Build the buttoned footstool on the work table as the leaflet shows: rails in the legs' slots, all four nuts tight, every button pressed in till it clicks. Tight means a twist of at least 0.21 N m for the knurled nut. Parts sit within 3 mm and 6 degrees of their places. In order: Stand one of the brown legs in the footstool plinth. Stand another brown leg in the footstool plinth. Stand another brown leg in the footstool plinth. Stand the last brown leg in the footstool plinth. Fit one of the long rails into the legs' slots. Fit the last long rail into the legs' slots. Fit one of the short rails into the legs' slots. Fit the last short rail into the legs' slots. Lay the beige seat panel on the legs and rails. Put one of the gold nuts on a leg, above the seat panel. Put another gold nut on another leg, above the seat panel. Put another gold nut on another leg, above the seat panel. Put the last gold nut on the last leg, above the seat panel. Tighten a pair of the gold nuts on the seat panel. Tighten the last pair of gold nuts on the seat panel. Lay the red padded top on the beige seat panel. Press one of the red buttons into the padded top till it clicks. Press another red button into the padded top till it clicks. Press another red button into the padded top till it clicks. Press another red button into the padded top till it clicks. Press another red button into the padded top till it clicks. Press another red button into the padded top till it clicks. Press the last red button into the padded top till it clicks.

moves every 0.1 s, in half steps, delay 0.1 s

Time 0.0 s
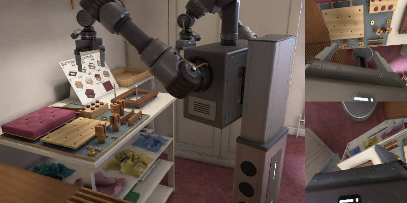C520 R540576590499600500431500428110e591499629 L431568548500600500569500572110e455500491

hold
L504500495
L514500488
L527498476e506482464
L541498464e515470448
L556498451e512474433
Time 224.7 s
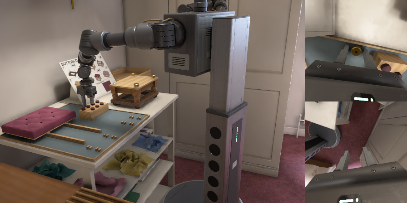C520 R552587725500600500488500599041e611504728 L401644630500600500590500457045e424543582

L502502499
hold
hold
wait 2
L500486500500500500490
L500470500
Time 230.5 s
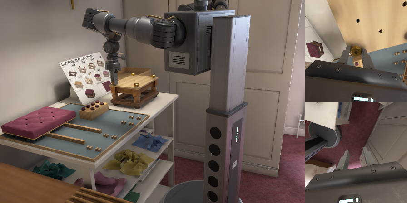C520 R552587725500600500488500599041e610503728 L440612645500600499555500416042e430518591

L500498500
hold
hold
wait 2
R493502493500492500503 L500492500500496500503
R483506483500482500500 L500482500500488500500
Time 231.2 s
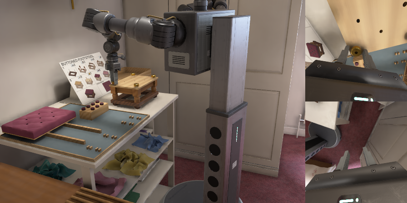C520 R552587725500600500488500599041e610503728 L439612645500600499555500416042e430518591

R468510471500468500500 L500476500500476500496
R455512461500456500500 L499474498500464500500
R440516447500442500496 L499476498500448500500e501480494
R429522438500430500500 L499478498500434500500e503476498
R424522434500424500500 L499484498500426500500e502488499
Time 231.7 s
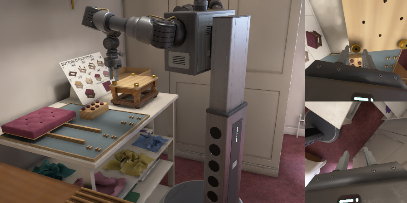C520 R540591715500600500450500587040e593501729 L439606645500600500579500439041e430514589

R422524430498422501500 L500492500500420500500e502490499
R420524429498420501500 L500496500500416500500e500494497
R420524429498420501500 L500496500500416500500
R420524429498420501500e392502468 L500500497500418500500e499504496
R420524429498422501500 L499506498500426500500e500498500
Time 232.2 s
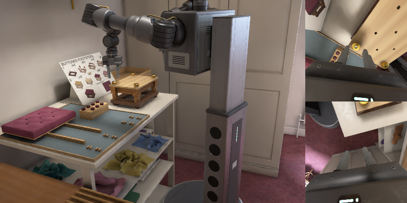C520 R520597696500600500405500531040e564502723 L440604645500600499600500509041e430513589

R426526433500424500500 L500508500500438500500
R433528440500430500500 L500510500500450500500
R445526450498444501500 L500508500500466500500
R458522461500458503500 L500506500500482500500
R473518475500472503500 L502504499501492502500
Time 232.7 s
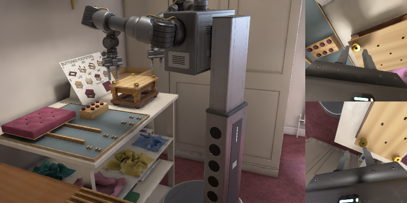C520 R503603681501600500403501475040e545505714 L439606645500600499586500551041e429515589

R485512486500484500500
R494506495500492500500
hold
R500500500
hold
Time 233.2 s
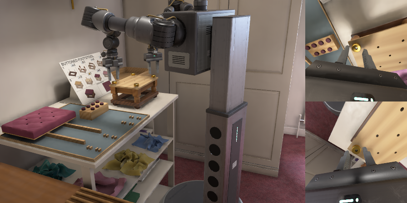C520 R499606678500600500408500460040e540507711 L439607645499600500584501554041e429516589

hold
R500504500500492500500 L500504500500492500500
R498510501500486500500 L500508503500484500500e501502502
R500518503500484500500 L500516503499482498500
R500522503500486500500 L501522502500484500500
R500524500 L502524499
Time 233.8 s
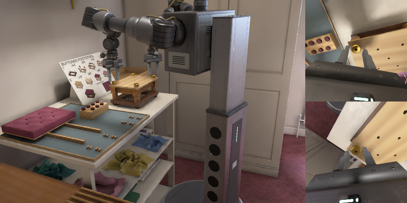C520 R499609678500600500412500452040e540509711 L439609645500600499578500563041e429518590

R502524499 L502522499
R502514499 L500514500
R500504500 L500506500
hold
hold
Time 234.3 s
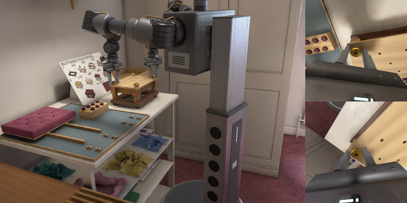C520 R499613678500600500413500450040e539511711 L439613645499600500577501564041e429520590

hold
R500500500500500500483 L500500500500500500483
hold
hold
hold
hold
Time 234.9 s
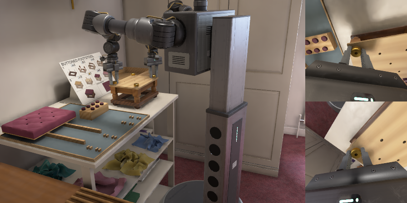C520 R499613678500600500413500450029e539511711 L439613645499600500577500564029e429520590

L500500500500500500492
R500498500500524500492 L500500500500524500500
R500498500500568500500 L500500500500568500500
R500498500500602500500e502510506 L500500500499600498500e508476504
R500498500500614500500 L500500500500612500500
R500498500500614500500 L500500500500614500500
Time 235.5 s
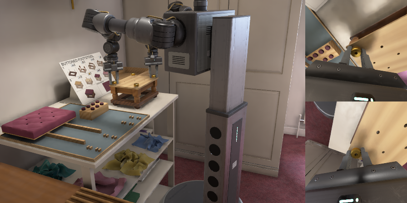C520 R499613678500600500400500501029e539514713 L439613645500600500599500517029e430517591

R500498500500612500500 L500498500500614500500e510474507
R500498500500614500500 L500498500500614500500
R500498500500614500500 L500498500500614500500
R500498500500614500500e501510502 L499498498501614502500
R500498500502612499500 L497498500501612502500e506490505
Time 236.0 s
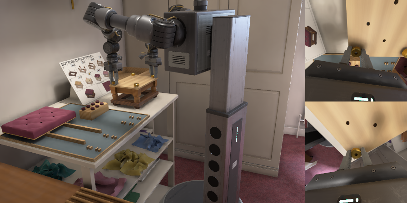C520 R499613678500600500450500587029e540518714 L440613645500600500564500423029e433511593

R500498500502614499500e500500500 L497498500500614500500e500500500
R500498500500614500500e498494497 L497498500500614500504
R500498500500614500500 L498498501501614502500e500498500
R500498500500614500500 L497498502501612502500
R500498500500614500500e500500500 L497498502500614500500e498506497
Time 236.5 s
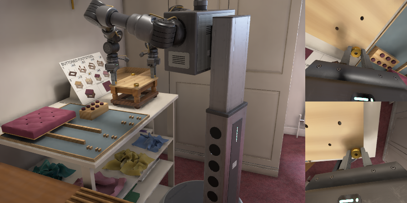C520 R499613678500600500550500587029e540520715 L440613645500600500467500406029e433510593

R500498500500614500500e495488493 L498498501500614500500
R501498502502614499500 L500498503502614499500e498502497
R501498502500614500500 L500498503502614499500
R501498502500612500500e500500500 L500498503503612500500e498502497
R501498502502612499500e497484495 L501498502503612500500e496504498
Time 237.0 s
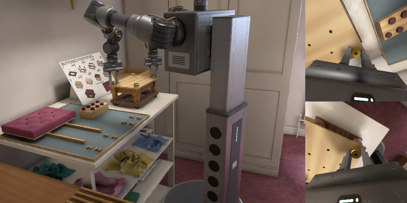C520 R499613678500600500600500501029e540519715 L439613645500600499402500481029e433510593

R501498502502614499500 L501498502502614499500e498500497
R501498502500614500500 L501498502500614500500e500500500
R501498502500614500500e499494498 L502498503500614500500e500500500
R501498502500614500500e497486495 L504498502500614500500e499504498
R501498502500614500500 L504498502500616500500
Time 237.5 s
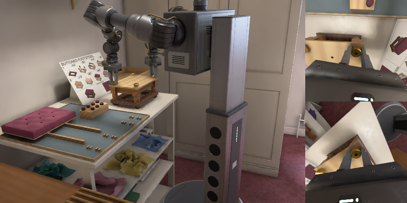C520 R499613678500600500552500415029e540518714 L439613645500600500434500575029e433511593

R501498502500616500500 L504498502499616498500
R501498502500590500514 L504498502499590498515
R501496502500544500507 L503498500500544500507
L502498499
R500500497
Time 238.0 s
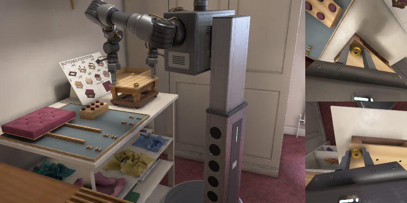C520 R499613678500600500482500402036e541520715 L439613645500600500500500600043e435508594

R500502497500500500500
hold
hold
hold
R500498500500454500500e497486495 L500498500500454500500
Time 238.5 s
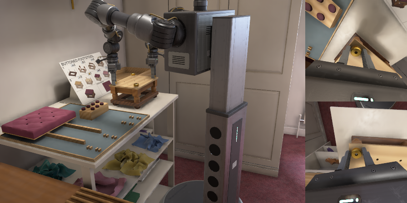C520 R499613678500600500482500402036e541521715 L439613645500600500500500600036e435508594

R500498500500408500500 L500498500500408500500
R499500498500388500500 L499500498500388500500
R499500498500386500500e495484493 L499502498500388500500
R500500500500386500500 L500500500500386500500
R502500499500386500500 L502500499500386500500
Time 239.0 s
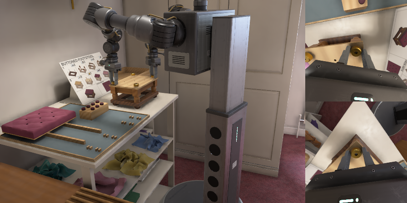C520 R498613678500600500570500428036e540516713 L439613645500600500418500558036e431514592

R503500500500388500500e498480494 L500500500500388500500
R500498500500386500500 L500500500500388500500
R500498500500388500500 L500500500501386502500
R500500500500386500500 L503500500500386500500e495518496
R500500500500386500500 L503500500500388500500e499500498
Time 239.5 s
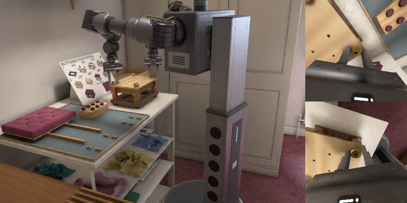C520 R499613678500600500599500514036e539513712 L439613645500600500405500468036e429520590

R500500500500386500500e496476491 L500500500500388500500
R500500500500388500500 L500498500500386500500e501498502
R500498500500386500500 L500500500500384500500
R500498500500386500500 L500498500500388500500e503496505
R500500500500386500500 L502502499500386500500e501498502
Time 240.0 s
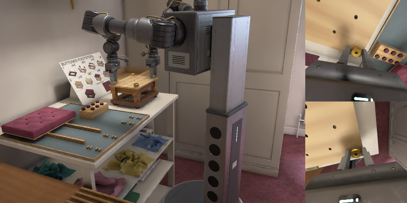C520 R499613678500600500528500596036e537507709 L439613645500600500489500401036e429521590

R500500500500388500500 L500498500500386500500e503494505
R502500499500388500500 L502500499500386500500e500502500
R500498500498386501500e502496499 L500498500500388500500e503500500
R500500500499386498500e503504505 L502500499500386500500e500502500
R500500500499388498500 L501498502500386500500e502498503
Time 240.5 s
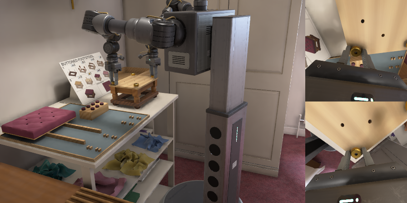C520 R499613678500600500432500573036e537505708 L439613645500600500580500441036e429520590

R500500500500386500500 L500500500500388500500e501498502
R500498500500386500500e503504505 L500500500500388500500e500502500
R502500499500386500500 L499500498500386500500e500500500
R503502500500386500500 L500500500500386500500
R501500502500394500500 L501498502500394500500e496514498
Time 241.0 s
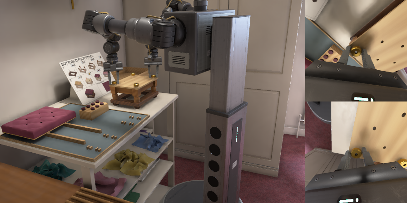C520 R499613678500600500402500478036e536504707 L439613645500600500592501538036e429521590

R499500498499432498500 L502500499500432500500
R499498498 L499500498502474499500
R502500499500496500500
R501498502500500500487 L500500500500500500488
hold
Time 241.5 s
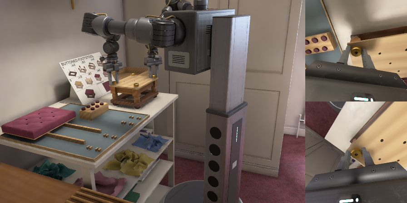C520 R499613678500600500413500450036e536503706 L439613645500600500576500565036e428523589

R500500500
hold
R503500500500508500500 L500500500500508500500
R501500502500546500492 L500500500500546500492
R501500502500588500500 L500500500500588500500e506480505
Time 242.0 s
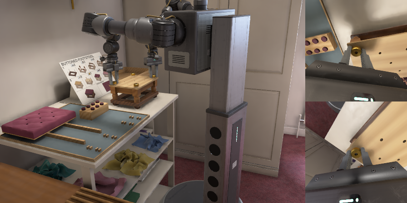C520 R499613678500600500408500462029e536503707 L439613645500600500584500554029e428522590

R501500502500610500500 L500500500500610500500
R501500502500614500500 L501500502500614500500
R501500502500614500500e505512507 L501498502500614500500e510474507
R500500500502614499500 L501498502500614500500
R500500500502614499500 L501498502500614500500
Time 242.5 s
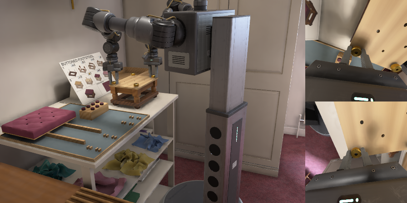C520 R499613678500600500419500559029e538508709 L439613645500600500590500456029e431516591

R500500500500614500500 L501498502500614500500e510474507
R500500500501614502500 L503498500500614500500
R500500500501614502500 L503498500500614500500
R501500502500612500500e505514507 L503498500500612500500e504488502
R501500502500614500500 L502498499502614499500e499500498
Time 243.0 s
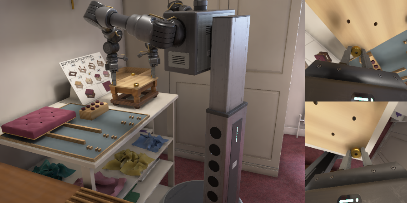C520 R499613678500600500500500600029e539512712 L439613645500600500518500402029e433511593

R501500502502614499500 L500498500502614499500
R501500502502614499500 L500498500500614500500e501500502
R501500502500612500500 L500498500501612502504
R501500502502612499500 L500498500500612500500e497502495
R501500502502616499500 L501498502500614500500
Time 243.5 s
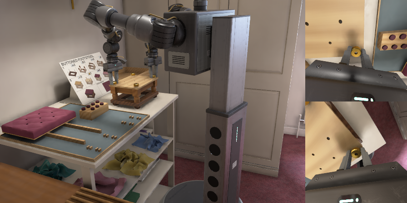C520 R499613678500600500591500542029e540517714 L439613645500600500418500443029e433510593

R501500502502614499500e502512503 L501498502500614500500e497504500
R501500502502614499500 L501498502500614500500
R501500502502614499500e499498498 L501498502502614499500e499500498
R501500502500614500500e498488497 L501498502500614500500e499502498
R501500502500612500500 L501498502500612500500e498502497
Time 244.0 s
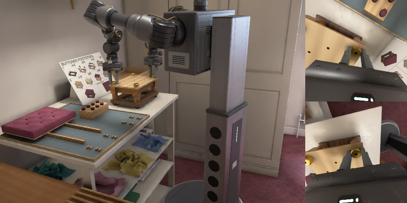C520 R499613678500600500587500451029e540519714 L439613645500600500405500533029e433510593

R501498502500612500500 L501498502500614500500
R501498502500614500500e498494497 L503498500500614500500e500500500
R501498502500614500500 L503498500500614500500
R500498500502606499514e500496500 L503498500500606497515
R502498499500568500507 L503498500499568498507
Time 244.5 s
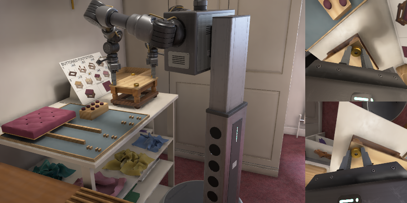C520 R499613678500600500494500400029e540519714 L439613645500600500489500599029e434509594

R502498499500526500500 L503498500500526500500
hold
hold
hold
hold
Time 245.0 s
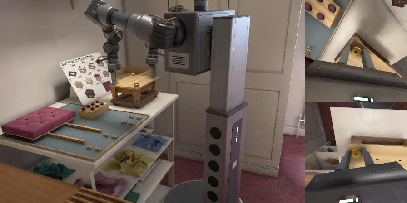C520 R499613678500600500482500402036e541519714 L439613645500600500500500600036e434508594

L500498500
R500500500
hold
hold
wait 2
R500500500
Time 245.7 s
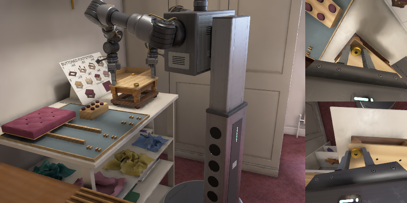C520 R499613678500600500482500402036e540519714 L439613645500600500500500600036e434508594

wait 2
R499500498500454500500 L500500500500454500500
R500500500500408500500 L500500500500408500500
R500500500500388500500e495482493 L500500500500388500500
R502500499500386500500 L500500500500386500500
R502498499500384500500 L500500500500384500500
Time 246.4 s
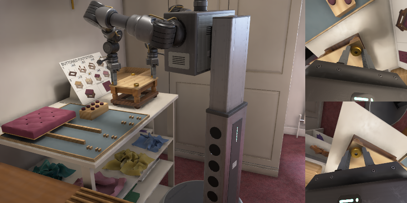C520 R498613678500600500544500410036e539516713 L439613645500600500441500581036e432513592

R500498500500386500500e494484492 L502502499500386500500
R500500500500386500500 L500500500500386500500
R500500500500388500500e498480494 L500500500500388500500
R500500500500386500500 L500500500500386500500e495518496
R500498500500386500500 L502498499500386500500
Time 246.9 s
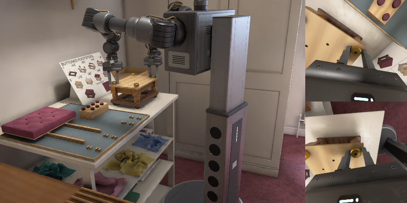C520 R499613678500600500600500493036e538511711 L439613645500600500401500489036e429519590

R500500500500388500500 L500498500500388500500e499502498
R500500500498386501500 L502502499498386501500
R500500500498386501500e496480491 L501500502498386501500e502496503
R501500502500386500500 L500500500500388500500
R500498500500388500500 L500498500500388500500e501498502
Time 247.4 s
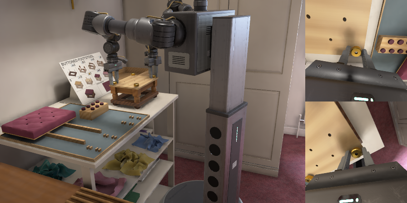C520 R498613678500600500556500583036e537507709 L439613645500600500459500409036e429521590

R500498497500388500500 L500500497500386500500e501500502
R500498500500388500500 L500498500500388500500e502496503
R501500502500384500500e500500500 L501500502500386500500e500498500
R500500500500386500500 L500500500500386500500e502498503
R502502499500388500500 L500500500500386500500e501500502
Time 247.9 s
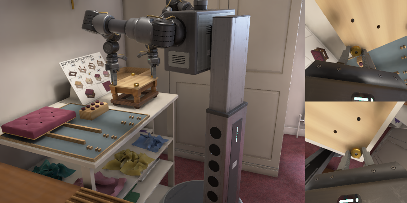C520 R499613678500600500457500590036e536505707 L439613645500600500558500418036e429520590

R500498500500386500500e503500500 L500498500500386500500e497502500
R502500499499386498500 L502500499500386500500e501502502
R500500500499386498500e501500502 L500500500500386500500e500500500
R500500500498386501500e502504503 L501500502500386500500e501494502
R500500500498388501500e505508507 L500500500500388500500
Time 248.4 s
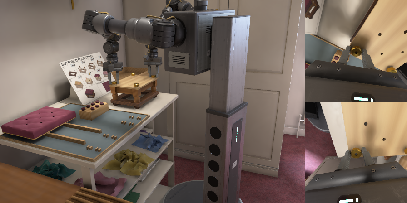C520 R498613678500600500400500509036e537504707 L439613645500600500600500509036e429520590

R500500500500394500500 L502498499500394500500
R500500500500432500500 L500500497500432500500
R499498498500474500500 L499500498500474500500
hold
R503500500500500500487 L500500500500500500488
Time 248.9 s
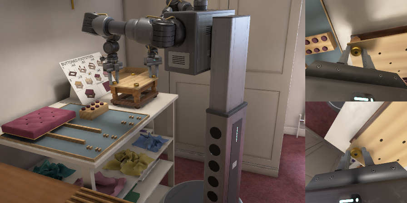C520 R498613678500600500414500450036e537504707 L439613645500600500576500565036e428523590

hold
L500500500
R499500498
hold
L500500500500502500492
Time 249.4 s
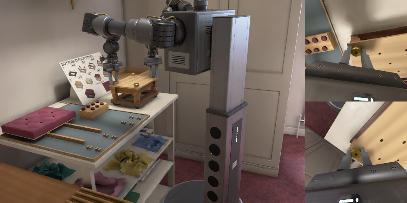C520 R499613678500600500413500450029e537504707 L439613645500600500576500565029e428523589

R500500500500508500493 L500500500500508500500
R500500500500546500500 L500500500500546500500e503484500
R500500500500588500500 L500500500500588500500
R500500500500610500500 L500500500500610500500
R500500500500614500500 L500500500500614500500
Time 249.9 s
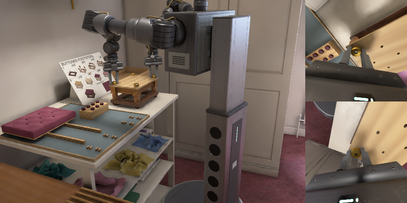C520 R499613678500600500400500501029e538507709 L439613645500600500599500517029e429519590

R500500500500614500500 L500500500500614500500e510474510
R500500500500614500500 L500500500500612500500
R500500500500614500500 L500500500500614500500
R500500500500612500500e502512503 L500500500500614500500e510476507
R500500500500614500500 L500500500500614500500
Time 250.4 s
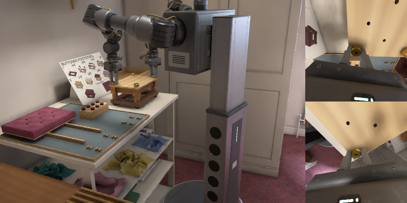C520 R498613678500600500450500587029e539511711 L439613645500600500564500423029e432513592

R502500499500614500500 L500500500500612500500
R502500499500614500500 L500500500500614500500e505490504
R500498497500612500500 L500498500500614500500e500500500
R500498497499614498500 L500498500500614500500
R500498497500614500500 L500498500502612499500e499502498
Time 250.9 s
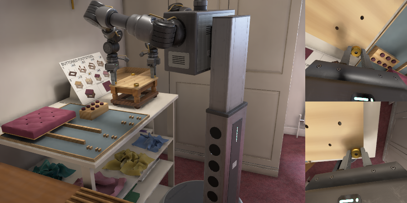C520 R499613678500600500549500587029e540516713 L439613645500600500467500406029e433510593

R500498497500614500500 L500498500502614499500
R500498497500612500504e502510503 L500498500502612499500e497504500
R500498497500614500500 L500498500501614502500
R500498497500614500500e499498498 L500498500503614500500e498500497
R500498497500614500500e498490497 L500498500502614499500e499502498
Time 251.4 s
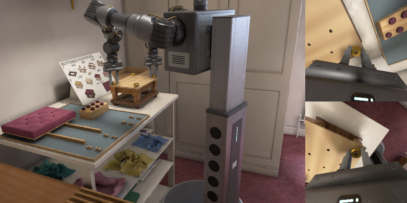C520 R499613678500600500600500501029e540519714 L439613645500600500402500481029e433510593

R500498497500614500500 L500498500500614500500e498502497
R499498498500614500500 L501498502500614500500
R499498498500612500500e500500500 L501498502500614500500e500500500
R499498498498614501500e498488497 L501498502500614500500e497504495
R499498498500614500500 L500498500502612499500e497500495
